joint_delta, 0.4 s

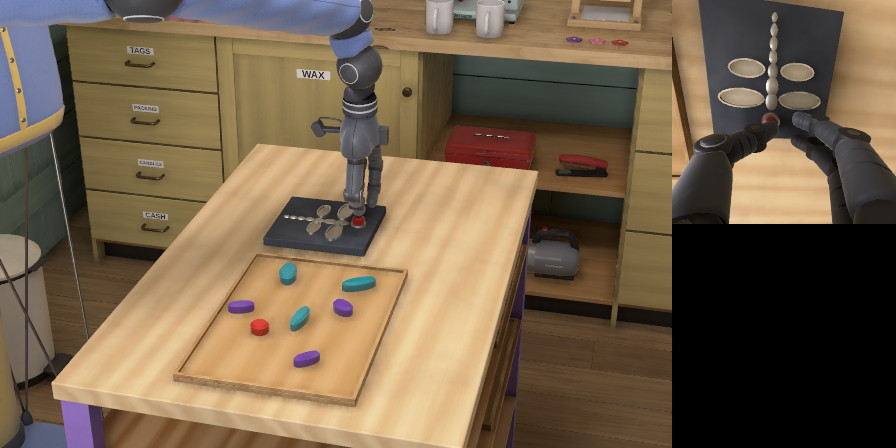R joints 99 -12 -111 77 -65 16 73, 697 346 57, -4 8 -100, -31 95 9, 16, tips 0 -18 174, 15 20 178, -15 20 178. Torso joints 729. Base. Camera 1638 -1206 930, -48 75 -45, 84 54 -1

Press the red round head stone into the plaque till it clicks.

R488499494495510492497506t500494504i500500500m500500500 T498 B500500500
